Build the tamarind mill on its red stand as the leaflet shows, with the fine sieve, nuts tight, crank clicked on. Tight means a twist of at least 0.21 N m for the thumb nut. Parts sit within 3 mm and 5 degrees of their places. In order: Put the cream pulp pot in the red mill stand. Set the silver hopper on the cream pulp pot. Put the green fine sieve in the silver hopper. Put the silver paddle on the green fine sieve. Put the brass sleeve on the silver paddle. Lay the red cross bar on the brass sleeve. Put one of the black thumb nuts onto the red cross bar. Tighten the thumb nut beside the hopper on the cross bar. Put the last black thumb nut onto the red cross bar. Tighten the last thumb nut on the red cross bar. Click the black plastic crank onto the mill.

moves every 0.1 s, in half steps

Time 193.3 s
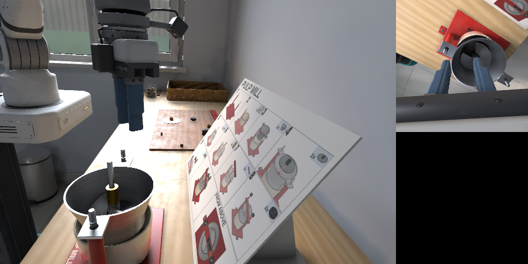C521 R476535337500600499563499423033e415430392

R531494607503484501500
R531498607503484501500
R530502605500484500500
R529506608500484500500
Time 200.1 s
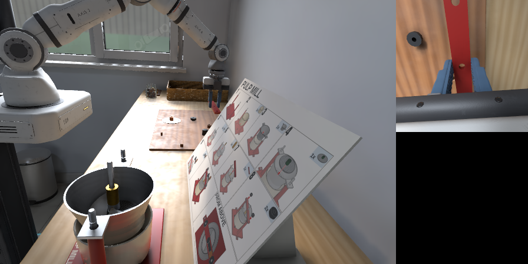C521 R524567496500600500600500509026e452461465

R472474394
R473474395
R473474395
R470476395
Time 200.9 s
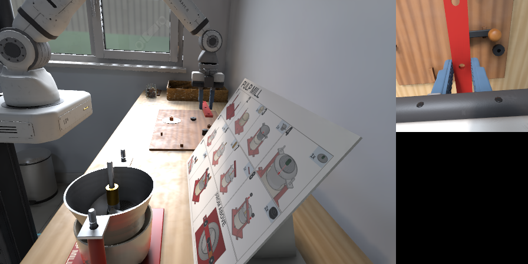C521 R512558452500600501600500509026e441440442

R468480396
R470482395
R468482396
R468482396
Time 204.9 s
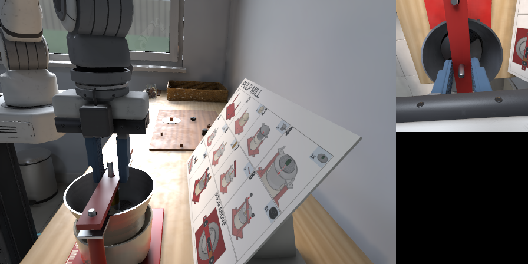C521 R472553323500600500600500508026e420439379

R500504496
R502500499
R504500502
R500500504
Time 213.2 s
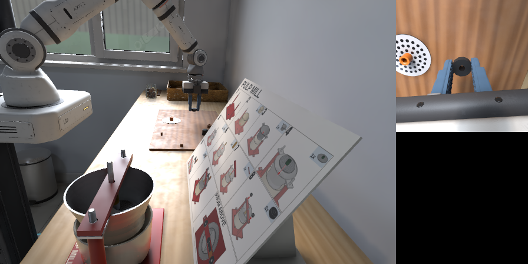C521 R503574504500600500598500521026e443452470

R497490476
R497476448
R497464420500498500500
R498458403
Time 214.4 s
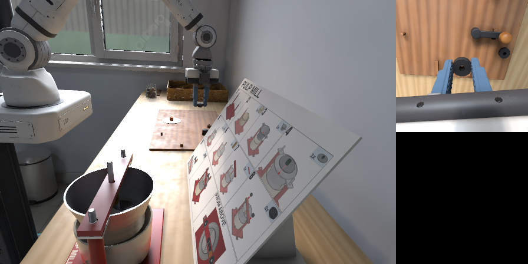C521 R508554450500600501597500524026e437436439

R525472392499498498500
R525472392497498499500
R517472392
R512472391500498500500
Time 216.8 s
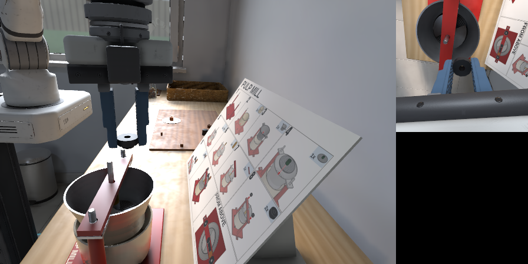C521 R478536317500600500595500532026e420439379

R463536426
R474530448498498501500
R487516475
R495504491
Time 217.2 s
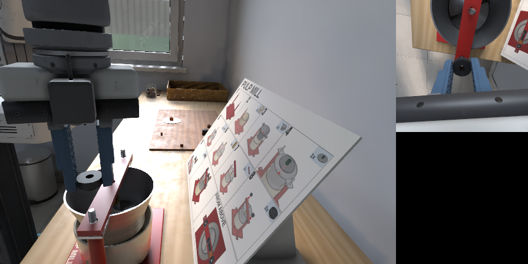C521 R472542305499600500594501534026e419445372

hold
hold
R503512493
R504526486
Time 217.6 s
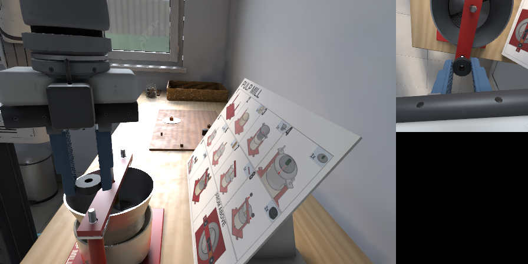C521 R472543304499600499594501534026e420446371

R505530488
R501522495
R500516500
R500514500
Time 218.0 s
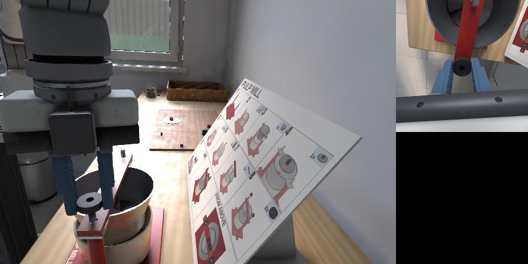C521 R473549303499600500594501533026e421449369

R500516500
R500516500
R500510500
R500504500
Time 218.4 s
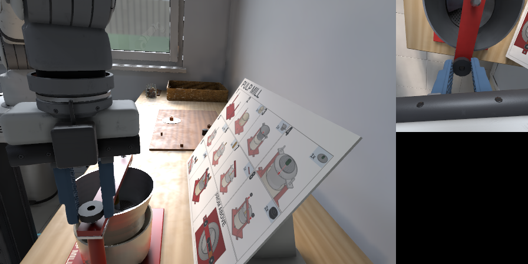C521 R473551303499600499594501533026e422450368

hold
hold
R500502500502546499500
R501502502502592499500
R501502502502612499500
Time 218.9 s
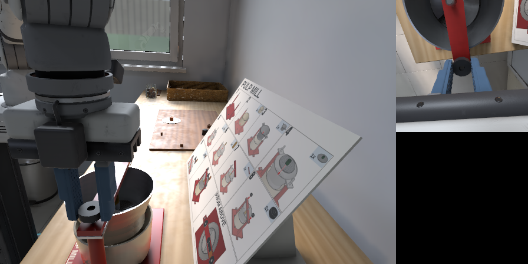C521 R473551303500600500600500503026e422450368

R501502502500612500500
R501502502500614500500
R500502500500614500500
R500502500500614500500
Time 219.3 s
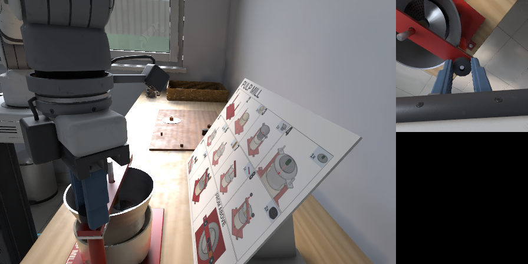C521 R473551303500600500563500422026e422450368

R500502500500614500500
R500502500502612499500
R500502500502612499500
R500502500501614502500
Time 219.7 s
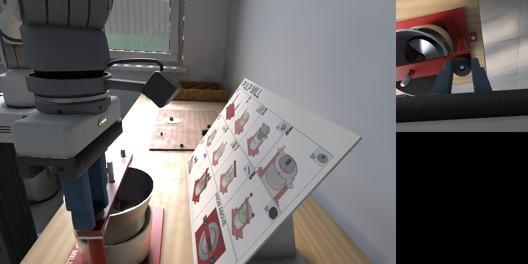C521 R473551302500600500486500401026e421450368

R500502500503614501500
R500502500503614501500
R500502500500612500500
R500502500500612500500
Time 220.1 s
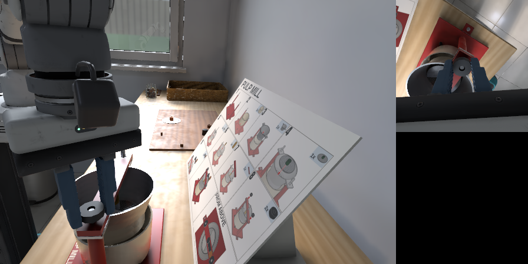C521 R473551302500600499418500443025e422450368

R500502500502614499500
R500502500502614499500
R500502500500612500500
R500502500500612500500
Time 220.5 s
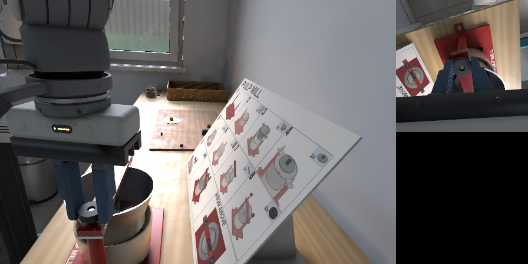C521 R473552302500600499402500521025e422450368

R500502500502614499500
R500502500502614499500
R500502500501612502500
R500502500501612502500
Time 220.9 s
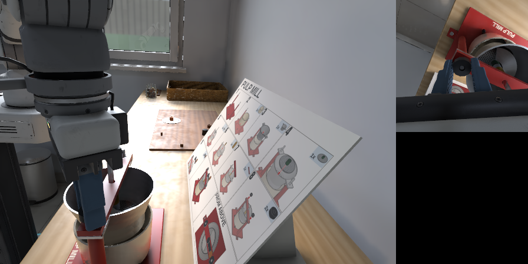C521 R473552302500600500440500580025e421450368

R500502500500614500500
R498502501500614500500
R498502501502612499500
R498502501502612499500
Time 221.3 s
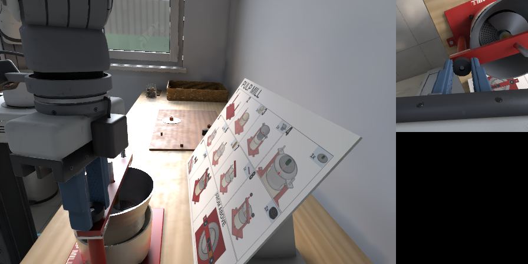C521 R473552303500600500527500596025e421450368

R501502502501606502500
R500502500501568502500
R500500500502526499500
hold
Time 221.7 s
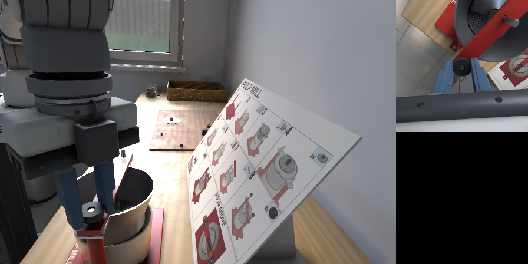C521 R473552303500600500563500577025e421450368

R500500500500500500500
hold
hold
R500502500500500500510
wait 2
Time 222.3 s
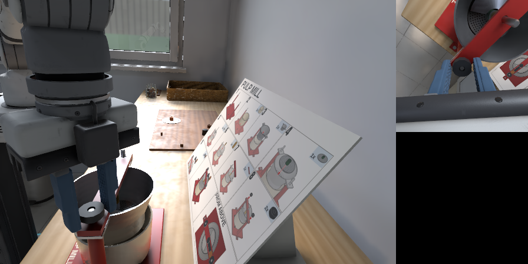C521 R473552303500600500563500577035e422450368

R500498500
R498498501500492500500
R500498500500456500500
R500498500500416500500
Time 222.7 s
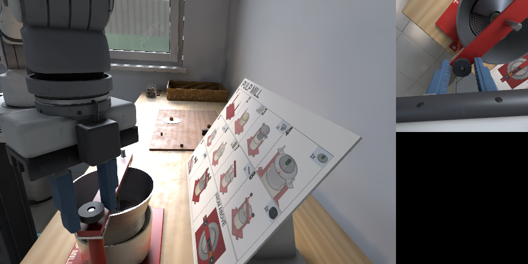C521 R473552303500600500559500581035e422450368

R500498500500396500500
R500500500500392500500
R500500500500392500500
R500500500500390500500
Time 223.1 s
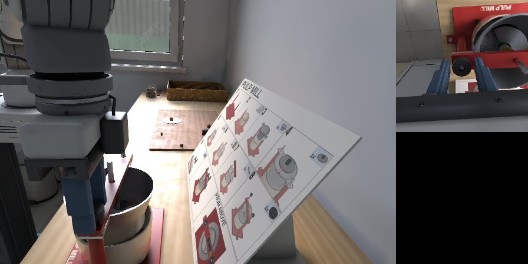C521 R473552303500600500479500598035e422450368

R500500500499390498500
R500500500501392497500
R500498500500392500500
R500500500500390500500
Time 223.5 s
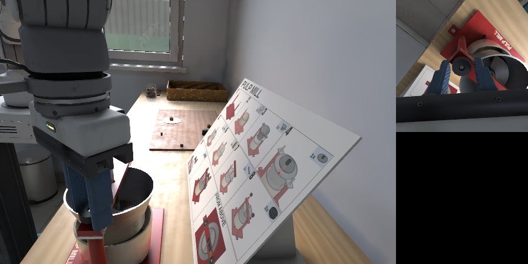C521 R473552303500600500416500554035e421450368

R500500500500390500500
R499500498500392500500
R500500500500392500500
R500500500499390498500
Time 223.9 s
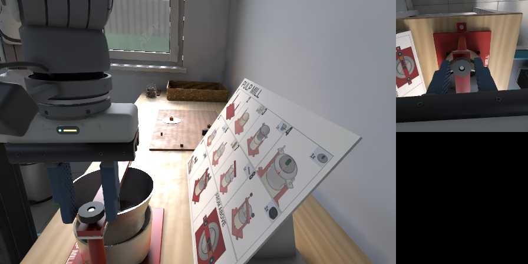C521 R473552302500600500401500488035e422450368

R500500500499390498500
R500498500500392500500
R500498500498392501500
R501500502499390498500
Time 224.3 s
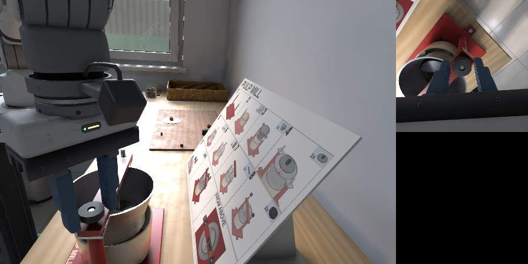C521 R473552302500600500447500415035e422450368

R498500501499390498500
R500500500500392500500
R500500500498392501500
R500500500500390500500
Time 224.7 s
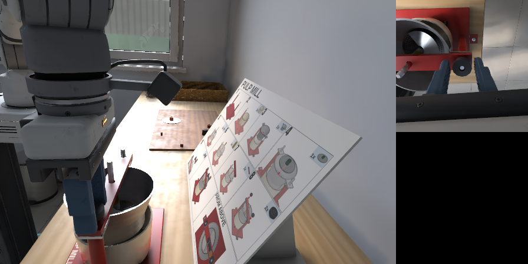C521 R473552303500600500514500401035e422450368

R498498501499390498500
R500500500499392498500
R500500500499392498500
R500500500500390500500
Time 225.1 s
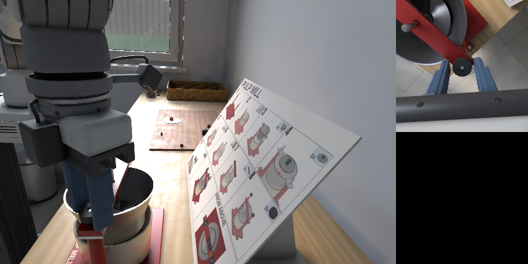C521 R473552303500600500586500449035e421450368

R499500498498390501500
R500500500497398499500
R501498502499436498500
R500498500500476500500
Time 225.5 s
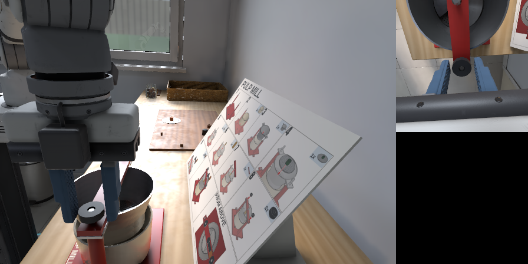C521 R473552303500600500599500513035e422450368

hold
hold
R500500500500500500465
hold
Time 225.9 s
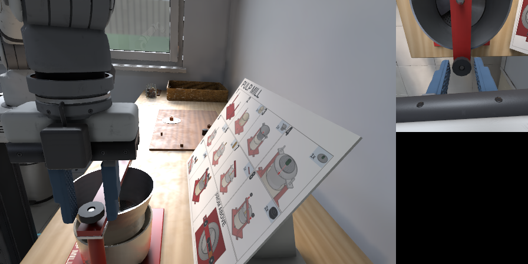C521 R473552303500600500599500515035e422450368

hold
hold
hold
hold
R501500502500508500500
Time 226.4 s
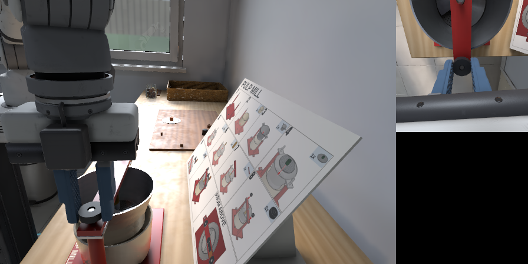C521 R473552302500600500599500515025e422450368

R501500502500544500500
R501500502502584499500
R501500502502604499500
R501500502500610500500
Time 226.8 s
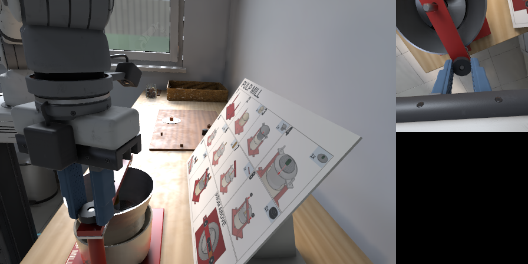C521 R473552302500600500597500475025e422450368

R501500502502610499500
R501500502502610499500
R501500502503608501500
R501500502503608501500
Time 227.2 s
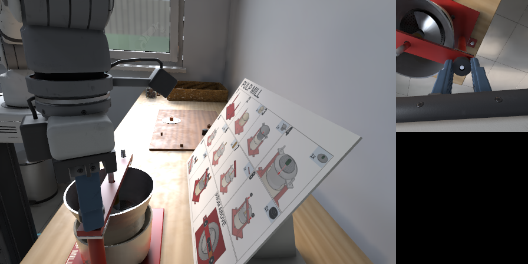C521 R473552302500600500550500413025e422450368

R501500502502610499500
R501500502502610499500
R500500500503610501500
R500500500503610501500
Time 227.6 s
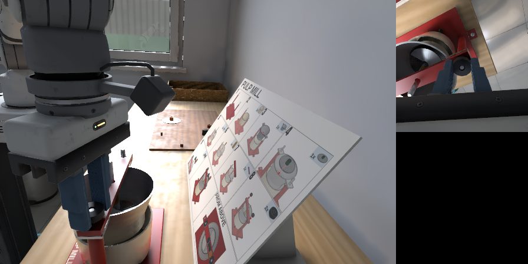C521 R473552303500600500464499407025e422450368

R500500500502608499500
R500500500502608499500
R500500500502610499500
R500500500502610499500
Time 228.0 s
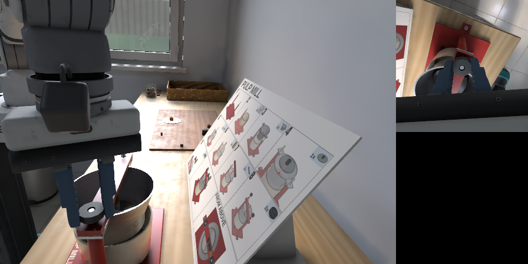C521 R473552303500600499413500451025e422450368

R500500500502610499500
R500500500502608499500
R500500500502608499500
R500500500502610499500
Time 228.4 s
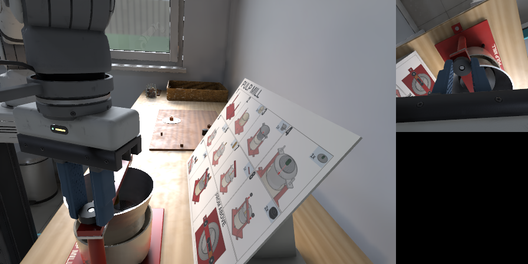C521 R473552303500600499407500537025e422450368

R500500500502610499500
R500500500502610499500
R500500500502608499500
R500500500502608499500
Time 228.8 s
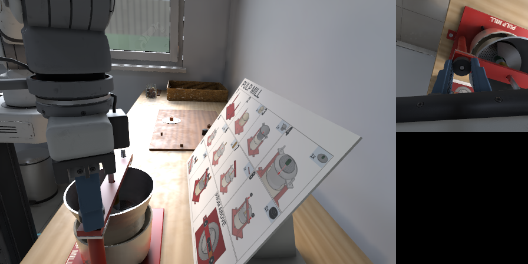C521 R473552303500600500461500592025e422450368

R500500500502610499500
R500500500502610499500
R500500500502610499500
R500500500503602501500
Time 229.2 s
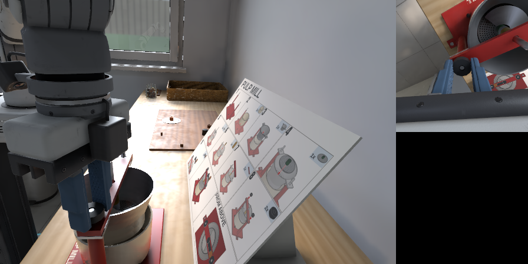C521 R473552302500600499539501592025e422450368

R500500500502564499500
R500500500500524500500
hold
hold
R500500500502500499510
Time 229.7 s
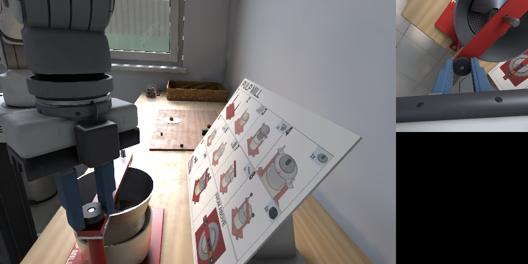C521 R473552302500600500563500577025e422450368

hold
R500500500500500500500
hold
hold
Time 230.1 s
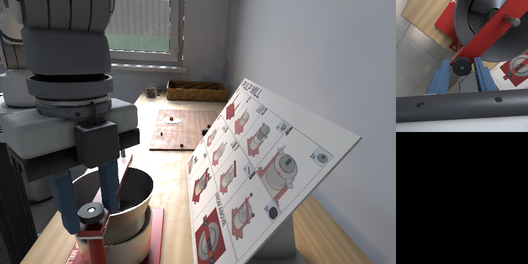C521 R473552302500600500563500577035e422450368

hold
R500498500500494500500
R500498500500456500500
R500500500500416500500
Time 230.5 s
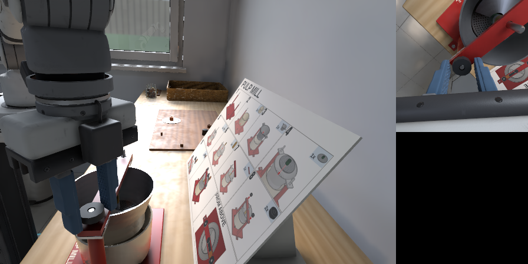C521 R473552302500600500546500589035e422450368

R498500501500396500500
R498500501500394500500
R500498500499392498500
R500500500499392498500
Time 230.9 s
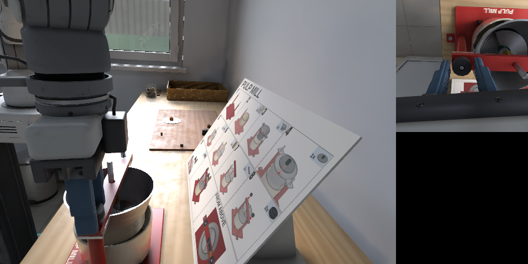C521 R473552303500600500470500595035e422450368

R500500500500392500500
R500500500500392500500
R500500500500392500500
R500500500500392500500
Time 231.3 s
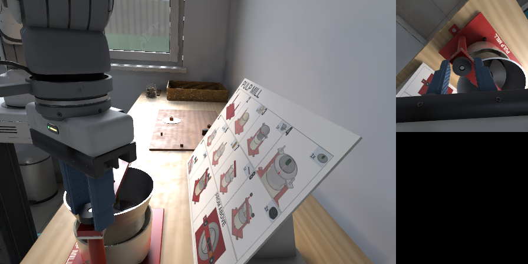C521 R473552303500600500412500547035e422450368

R500500500500392500500
R500500500500392500500
R500500500499392498500
R500498500499392498500
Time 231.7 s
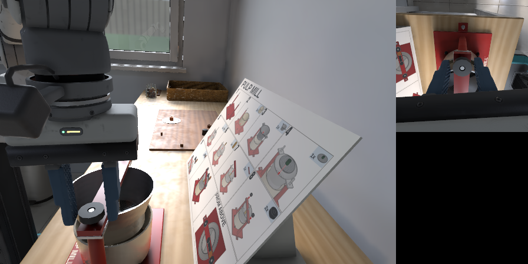C521 R473552303500600500402500480035e422450368

R498498501500392500500
R500500500500392500500
R500500500500392500500
R500500500499392498500
